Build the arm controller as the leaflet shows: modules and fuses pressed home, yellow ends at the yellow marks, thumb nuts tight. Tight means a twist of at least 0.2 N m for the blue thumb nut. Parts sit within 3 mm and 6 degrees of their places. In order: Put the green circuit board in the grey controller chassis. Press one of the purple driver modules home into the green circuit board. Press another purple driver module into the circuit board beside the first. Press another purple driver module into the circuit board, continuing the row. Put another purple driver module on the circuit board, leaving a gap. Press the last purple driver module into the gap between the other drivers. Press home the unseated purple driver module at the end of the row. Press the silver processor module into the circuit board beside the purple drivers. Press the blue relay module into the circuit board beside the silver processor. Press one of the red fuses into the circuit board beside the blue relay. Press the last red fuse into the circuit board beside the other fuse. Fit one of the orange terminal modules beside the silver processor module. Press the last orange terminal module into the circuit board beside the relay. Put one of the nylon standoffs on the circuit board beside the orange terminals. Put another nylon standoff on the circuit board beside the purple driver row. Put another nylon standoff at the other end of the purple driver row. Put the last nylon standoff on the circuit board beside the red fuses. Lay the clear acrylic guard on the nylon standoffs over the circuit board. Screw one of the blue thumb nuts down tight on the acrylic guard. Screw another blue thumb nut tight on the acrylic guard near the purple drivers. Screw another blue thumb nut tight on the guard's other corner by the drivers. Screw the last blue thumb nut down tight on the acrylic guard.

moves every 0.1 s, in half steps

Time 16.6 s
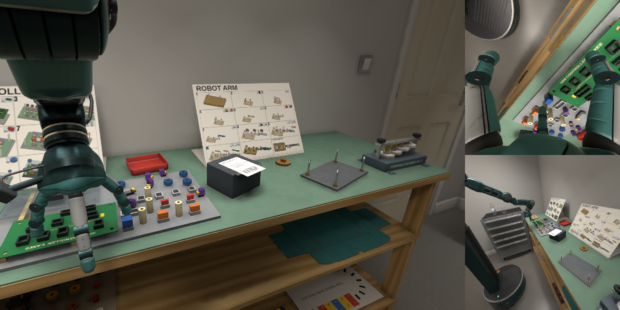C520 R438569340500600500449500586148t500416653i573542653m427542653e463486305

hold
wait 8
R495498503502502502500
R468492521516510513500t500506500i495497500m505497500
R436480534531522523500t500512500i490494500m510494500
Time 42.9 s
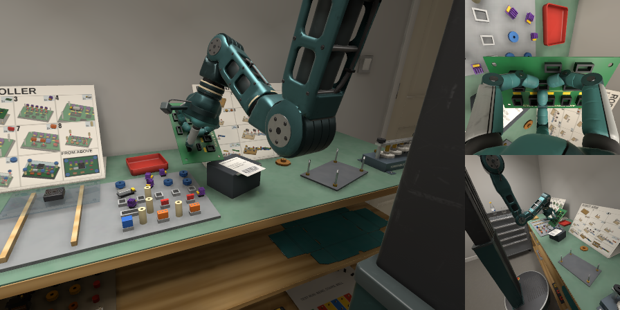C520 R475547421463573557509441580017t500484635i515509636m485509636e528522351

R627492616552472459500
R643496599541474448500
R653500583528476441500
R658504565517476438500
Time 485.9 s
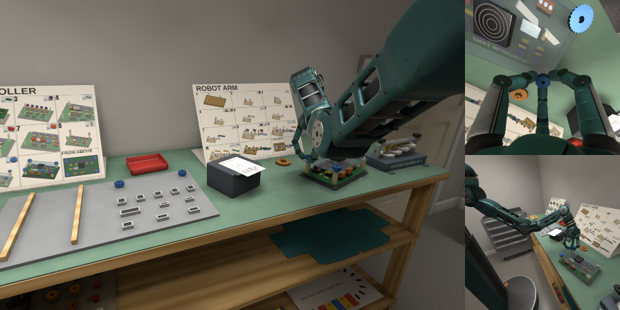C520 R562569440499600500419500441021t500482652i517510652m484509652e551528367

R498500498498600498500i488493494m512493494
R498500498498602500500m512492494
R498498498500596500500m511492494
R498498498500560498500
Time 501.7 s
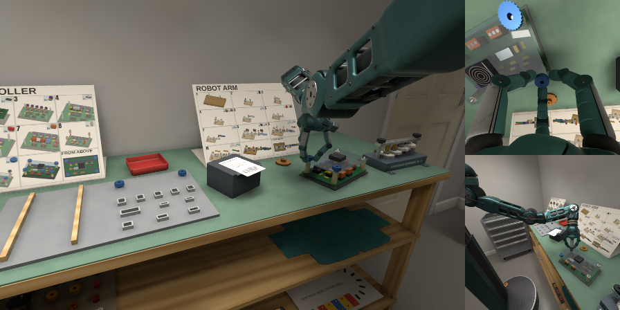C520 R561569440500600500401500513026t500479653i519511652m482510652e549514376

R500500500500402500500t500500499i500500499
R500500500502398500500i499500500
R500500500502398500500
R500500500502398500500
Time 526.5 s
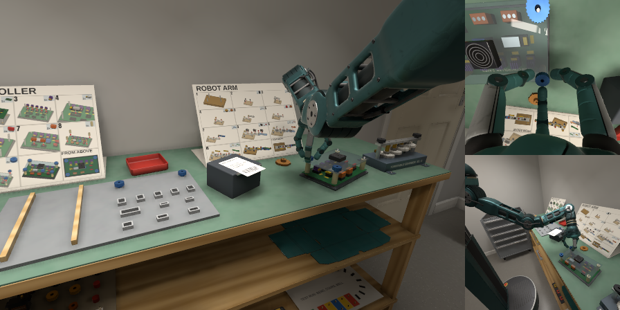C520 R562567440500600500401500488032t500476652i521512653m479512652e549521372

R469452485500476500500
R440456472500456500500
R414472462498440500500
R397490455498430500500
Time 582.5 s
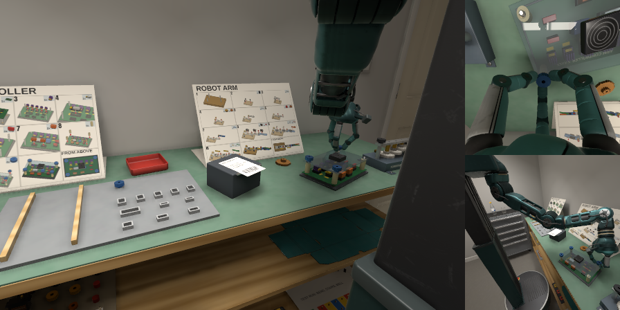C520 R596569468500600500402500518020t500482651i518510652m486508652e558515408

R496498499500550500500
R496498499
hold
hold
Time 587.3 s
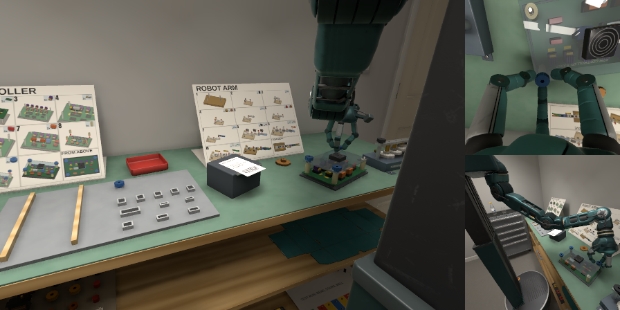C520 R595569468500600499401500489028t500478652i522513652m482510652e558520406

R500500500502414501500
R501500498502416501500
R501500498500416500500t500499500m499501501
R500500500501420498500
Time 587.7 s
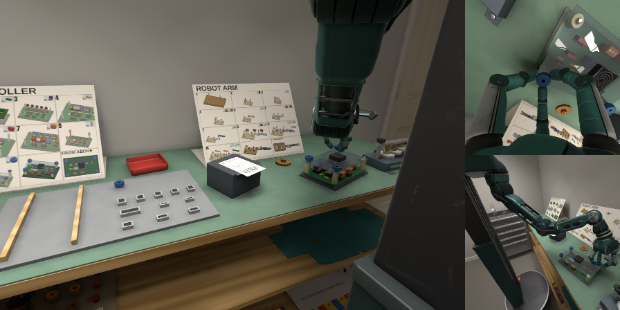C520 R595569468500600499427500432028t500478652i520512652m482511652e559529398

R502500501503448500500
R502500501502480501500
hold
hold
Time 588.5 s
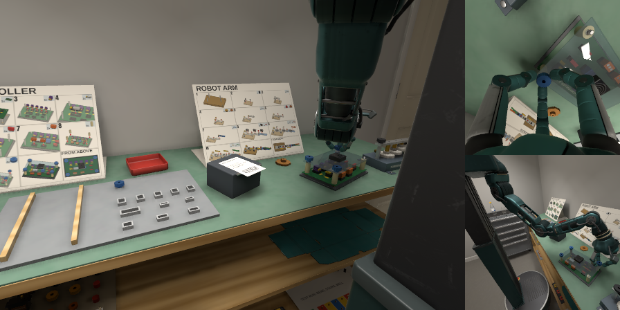C520 R595569468500600500437500423024t500481652i520512652m484509653e560530396

R500500500t500505500m501500500
R500500500498510499500t500501500m501499500
R500502500500538500500t500504498i494497498m506496497
R500502500500568500500t500508495i489494495m512493493
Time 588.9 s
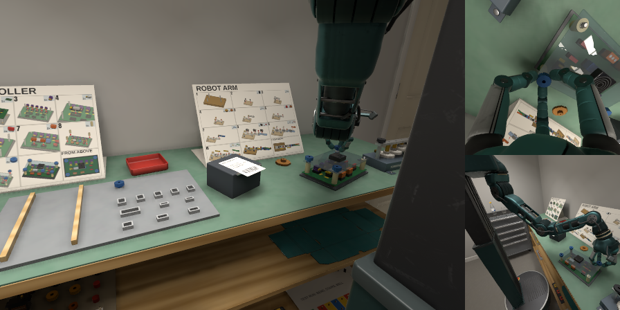C520 R595569469500600500427500432023t500482653i520511652m484509653e559529397

R498500499500580500500t500511494i486492493m516491491
R498500499500582500500t500510495
R498498499500584500500i488493494m514492492
R498498499498584499500
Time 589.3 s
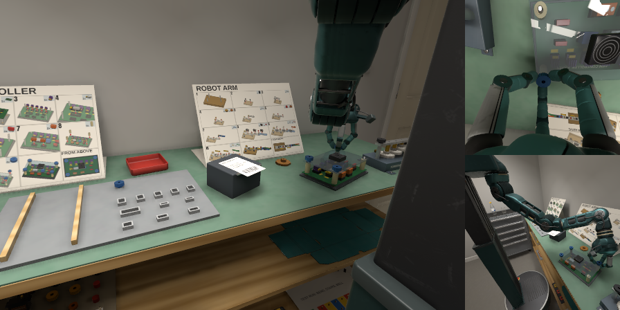C520 R595569468500600501400500495020t500482652i518510651m486508652e558523404

R498498499497582500500m513492493
R497498500499576502500
R495498496499550502500
R495498496500520500500t500509496i488493495m510494495
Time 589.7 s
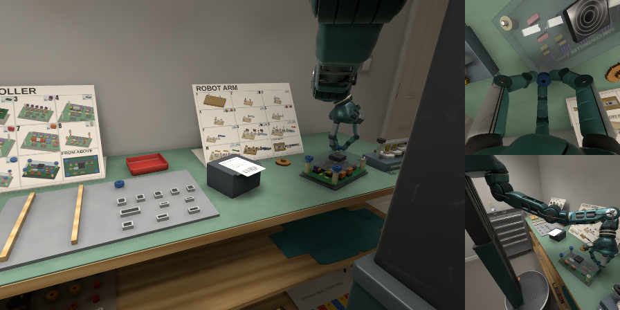C520 R596569469500600500408500539020t500482652i519511652m486508652e559508412

Rt500510495i487492494m512493493
hold
Rt500509496i490494495m510494494
R496498499499496502500t500503499i496498499m504498499
Rt500499500i501500500m499500500
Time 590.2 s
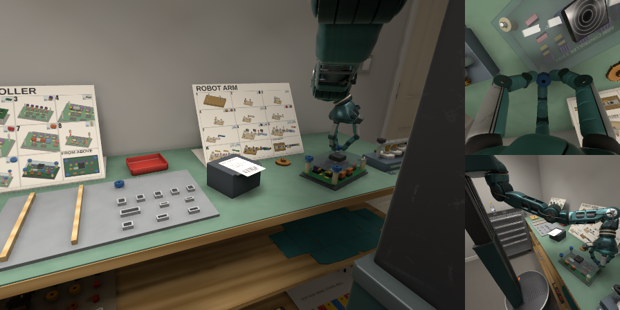C520 R596569469500600500408500539021t500482652i519511652m486508652e559508412

R496498499500494500500t500499500i501501500
R497500498500490500500t500498500i502501500m499501500
R497500498499464502500i502501500m498501500
R497500500500434503500i501501500
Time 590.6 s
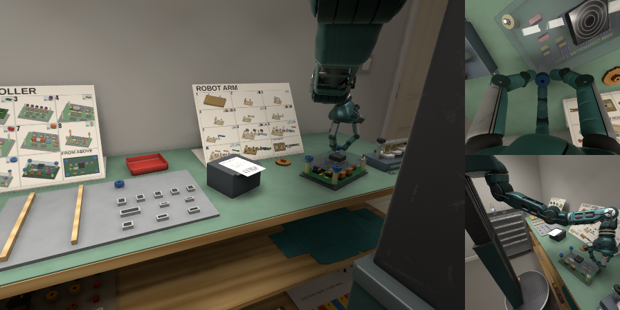C520 R595569468500600499404500527026t500479653i521512652m484509653e559512410

R500500500502418501500t500500499i499499499
R500500500501416498500i498499500
R500500500501416498500i498499500
R500500500500416500500
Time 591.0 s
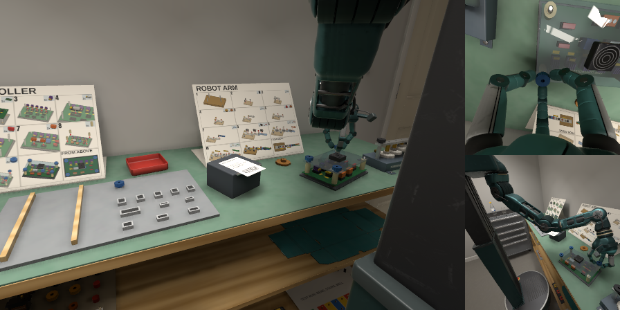C520 R595569468500600500406500465026t500478652i520511652m483510653e558525401

R500500500500416500500
R502500501500418500500
R503500500502448501500
R503500500502480501500i498499499
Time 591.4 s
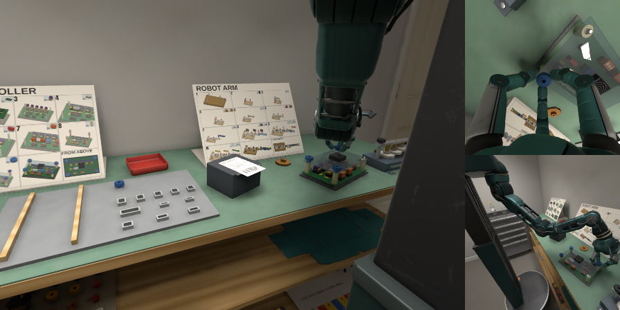C520 R595569468500600500437500422026t500479652i520511652m483510653e560530396

hold
hold
R498500499500504500500t500501501i500500501m502499500
R498500499500506500500t500503501m505497500
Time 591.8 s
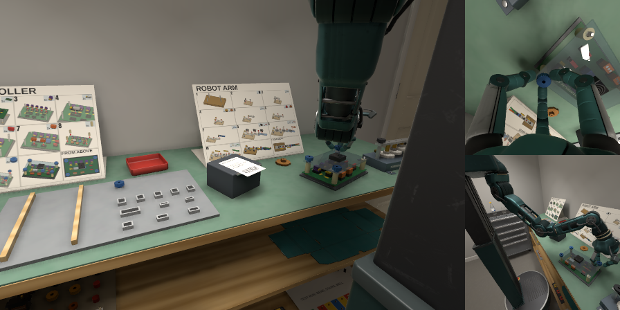C520 R595569468500600500439500421026t500479652i519511652m483510653e560530396

Rt500504500i501500500
R500502500500504500500t500505500m501500500
R502502501500506500500t500501499i497498499m503498498
R502502501500510500500t500505498i492495497m508495496
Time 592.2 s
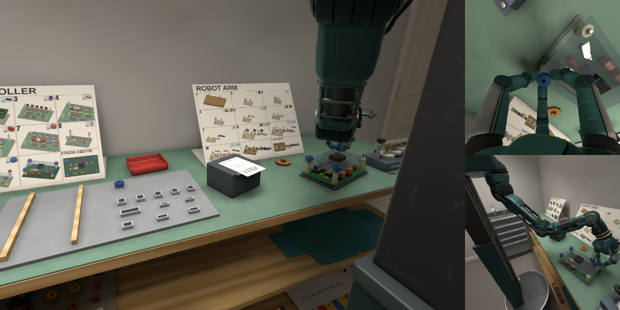C520 R595569469500600500435500424023t500482653i520512652m485509653e560530396

R501502498500538500500t500509496i487493495m514492493
R501500498498568499500t500510496i487492494m515492493
R500500500498580499500t500508496i489494495m513493493
R500500500500582500500i491495496m511494494
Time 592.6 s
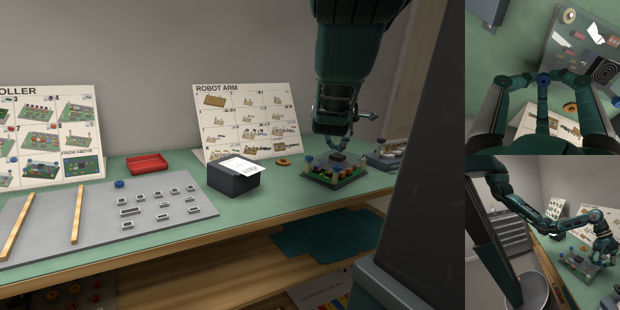C520 R595569468500600500410500457020t500482652i518510652m486508653e558527400

R498500499500584500500t500507497
R498500499500584500500m510494495
R498500499498582499500t500508497m511493495
R498500499497576500500m510493495
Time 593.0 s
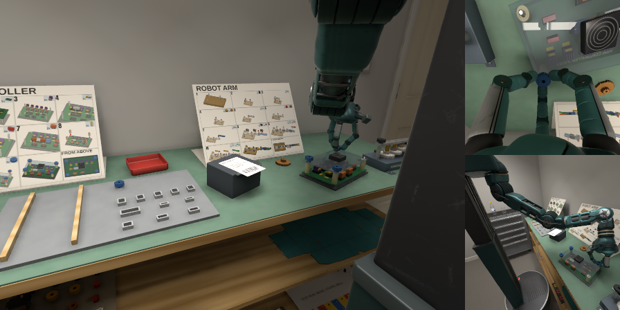C520 R596569468500600500402500518020t500482652i518510652m486508653e558515408

R498500499500550500500m510493495
R498500499500520500500t500509496i490495496m511493494
Rt500511495i489494495m512492493
Rt500512494i488493494m514491492
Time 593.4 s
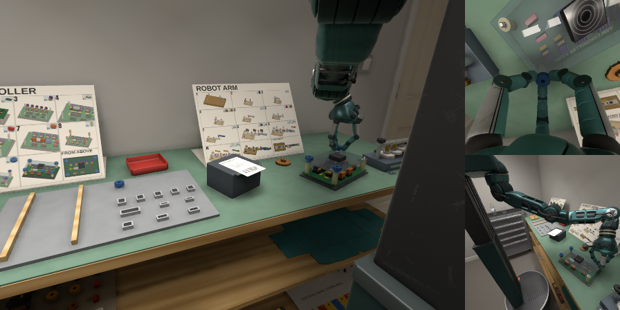C520 R595569468500600500408500539020t500481653i518510652m486508653e559507412

Rt500509496i490494495m511493494
R498500499500498500500t500503499i496498499m504497498
R498500499500496500500t500499500i501500500m499500500
R498500499500494500500t500499500i501501500m499501500
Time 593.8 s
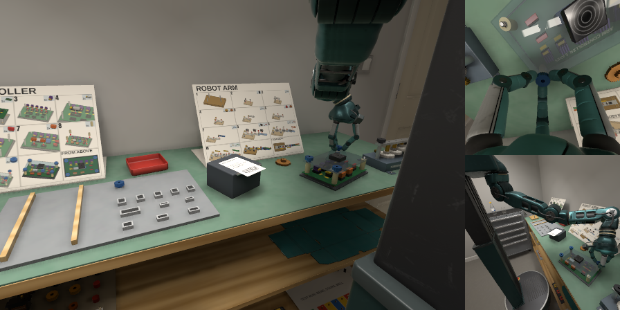C520 R595569468500600500408500538022t500480653i518510652m485508653e559508412

R498500499500492500500t500498500i502501500m499501500
R498500499500466500500t500498500i502501500m498501500
R499500502500434500500t500497500i502501500
R500500500500418500500i501500500
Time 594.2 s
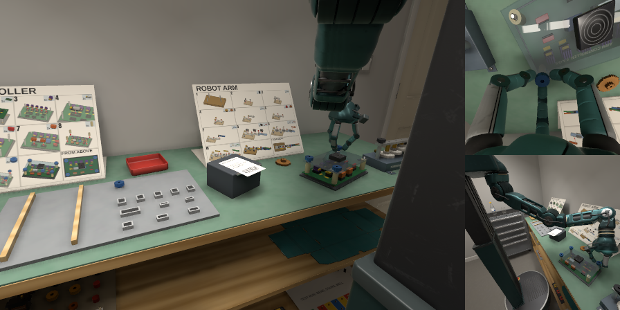C520 R595569468500600500401500513027t500478653i520512652m483510653e558516408

R500500500500414500500i499499500m499501500
R500500500502416501500m497502500
R501500498502416501500t500501500i499500500
R503500500500416500500
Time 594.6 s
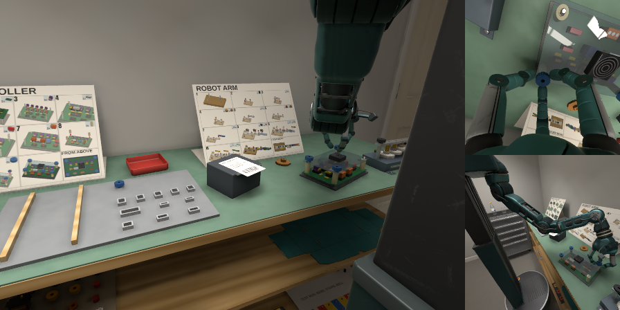C520 R595569468500600500413500451029t500476653i520511652m481511653e558527399

R502500501501420498500
R500500500501448498500
R500500500500480500500
hold
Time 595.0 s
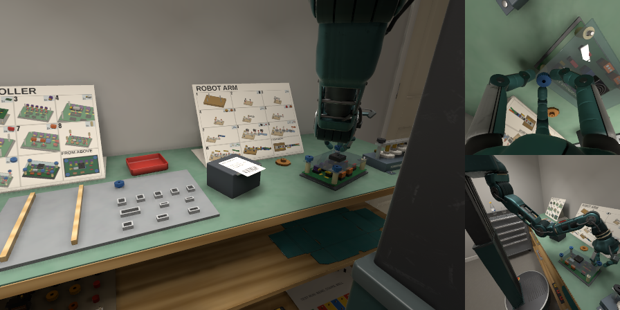C520 R595569468501600500439500421030t500477653i520512653m480512653e560530396

hold
R500500500502502501500t500503500m503498500
R500500500502504501500t500506500m505497500
R500500500500506500500m505497500
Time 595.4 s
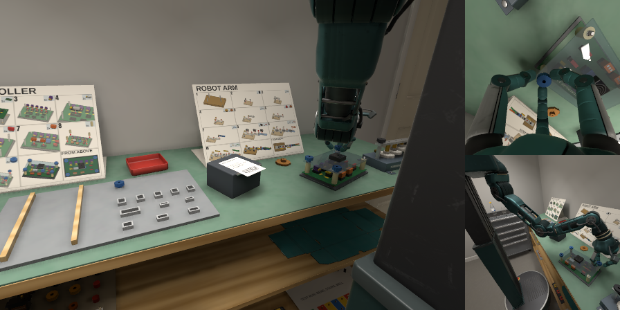C520 R595569468500600501438500422026t500480653i520512653m482510653e560530396

Rt500506500m506497500
R500500500500504500500t500502499m502499499
R501500498500510500500t500505497i493496497m507496496
R500500497500540500500t500509495i488493494m511494493
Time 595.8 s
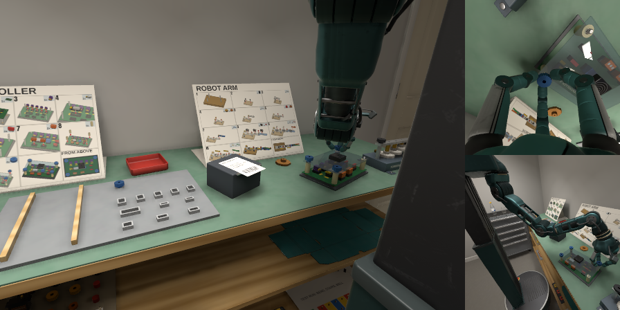C520 R595569469500600500434500425023t500483653i520511652m484509653e560530396

R498500499500570500500t500508496i490494495m511494494
R498500499500584500500i492495497
R500498500498580499500t500509496i491495496
R500498500498550499500t500510496i490494496m511493494
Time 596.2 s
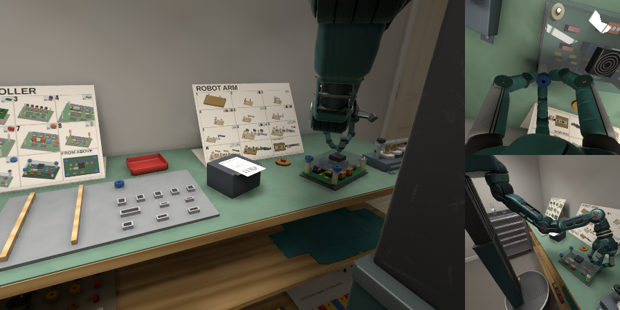C520 R595569469500600500404500472021t500483652i519511652m485508652e558525402

Rt500511495i488493494m512493493
Rt500511495i486492494m512493494
hold
Rt500509496i490494495m509495495
Rt500503499i497498499m503498499
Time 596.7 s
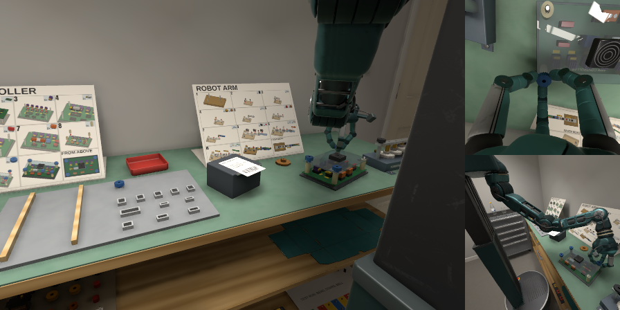C520 R595569469501600500402501479020t500483652i519511652m486508652e558523403

R500500497500496500500t500499500i501500500m499500500
Rt500499500i501501500m499501500
R500500497499490502500t500498500i502501500m498501500
R498500499499460502500t500498500i502501500
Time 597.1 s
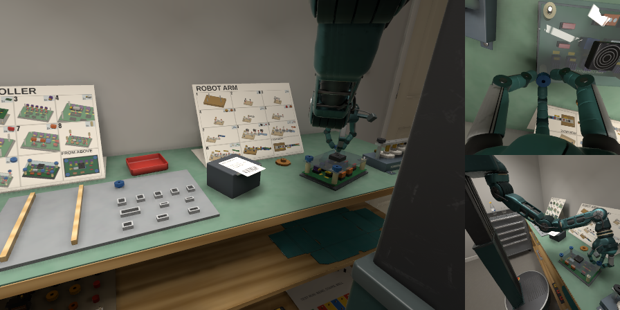C520 R595569468500600499404500471025t500480653i521512652m484509652e558524403

R498500499500428500500t500498499m498501499
R500500500502414501500i500500499
R500498500502418501500t500498500i499500500m498501500
R503500500501448498500
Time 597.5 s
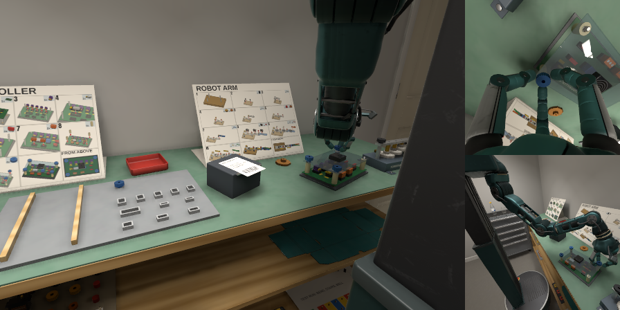C520 R595569468500600500436500423028t500478652i521512652m482510652e560530397

R502500501i498499500m498501500
R500500500502498501500i499499500m498501500
hold
hold
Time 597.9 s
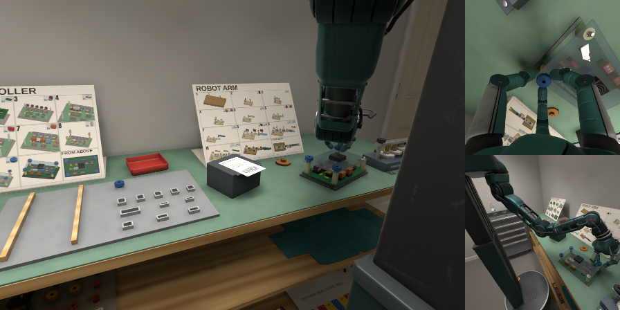C520 R595569468500600500439500421029t500477653i520512652m480511652e560530396

R500500500
hold
Rt500505500i497498501m503498501
R500500500500502500500
R498500499500504500500i496498500m504498500
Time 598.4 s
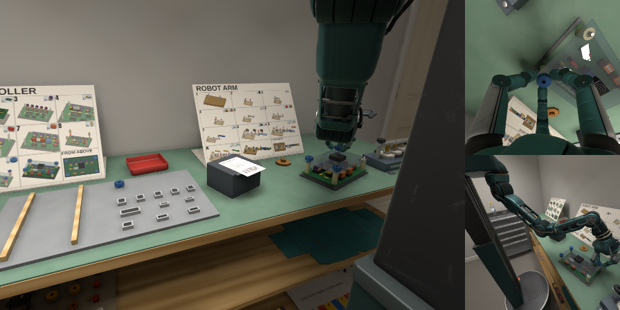C520 R595569468500600500438500422025t500481653i519511653m482510653e560530396

R497500500500506500500t500502499i496498498m503498498
R499502502500506500500t500506496i491495495m508495495
R499502502500504500500t500509495i487493493m511494494
R499500502500520500500t500510495i486492492m512493493
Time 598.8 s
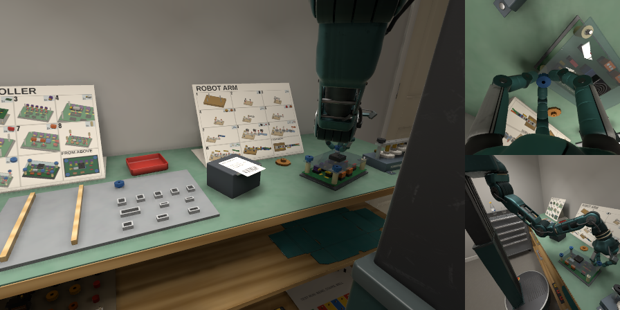C520 R595569468500600500435500424021t500483651i518510652m484509651e560530396

R500498500500548500500t500511495i484491491m514492492
R498498499500566500500t500515493i479488488m519489489
R497498500500572500500t500518490i475486484m522487486
R497498500500574500500t500521488i473484481m525486483
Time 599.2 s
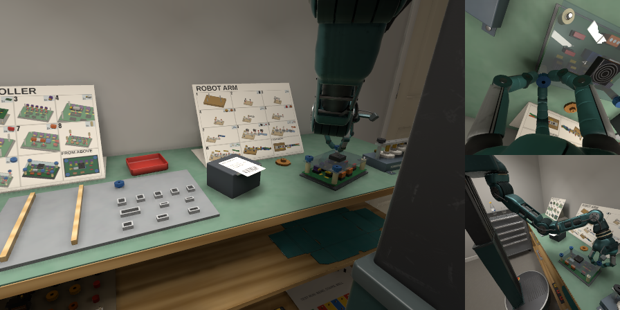C520 R595569468500600500409500458019t500483651i517510652m485509651e558527400

R499498502500574500500i474484482m523487484
R499498502498558499500t500520489i475485483m522487485
R499498502498530499500i475485483
hold
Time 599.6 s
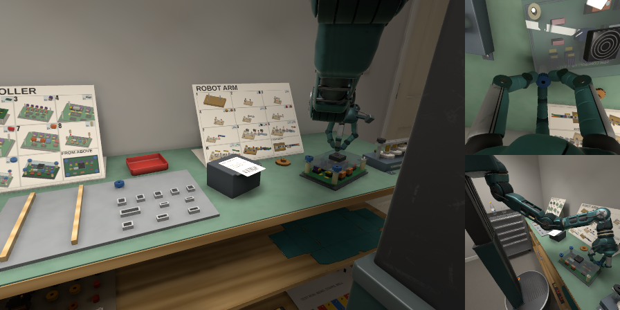C520 R596569468500600500400500495019t500483651i517510651m485508651e558520405

hold
R497498500500512500500
R497498500500522500500
R497498500500526500500t500521488i475484483
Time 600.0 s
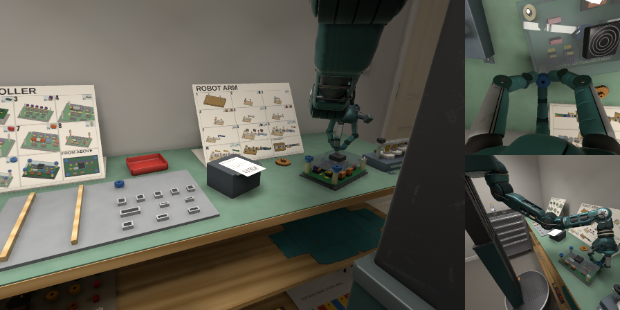C520 R596569468500600500400500503019t500483651i517510651m485508651e558519406

R497498500500526500500
R497498500500518500500i475484483
Ri475484483m522487485
Ri475484483m522487485
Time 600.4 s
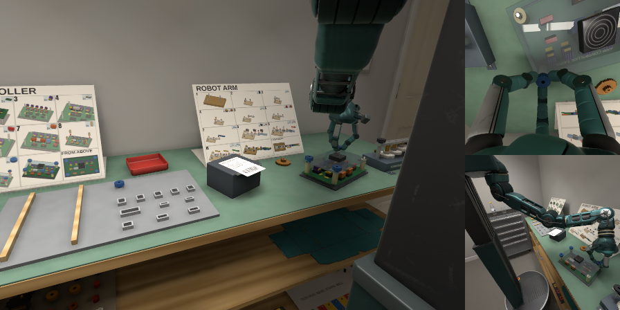C520 R596569468500600500401500515019t500483651i517510651m485508651e558516408

Ri475484483m522487485
Rt500516492i480487488m517490490
R497498500502500501500t500506498i493495497m506496497
R499498502502498501500t500499500i501500500m499500500
R499498502500496500500
Rt500499500i501501500m498501500
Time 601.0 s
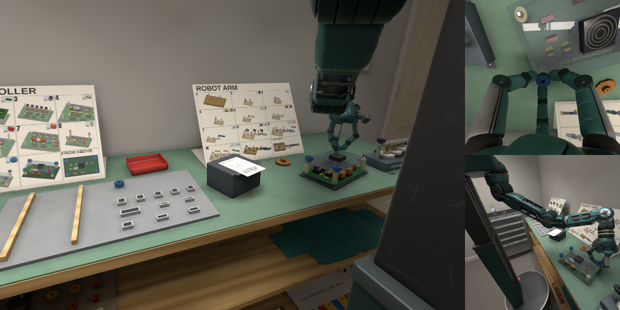C520 R595569468500600500401500512023t500481652i519511652m484509651e558516408

R498500499500496500500t500498499i501501499
R498500499500490500500m498501500
R500500500500460500500
R500500500500428500500
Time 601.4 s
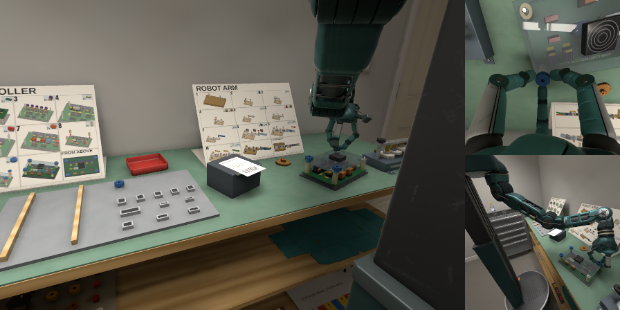C520 R595569469500600500400500498027t500478651i520511651m482510651e558520406

R501500498500414500500i499500500
R501500498500412500500
R501500498500410500500
R500500500502416501500
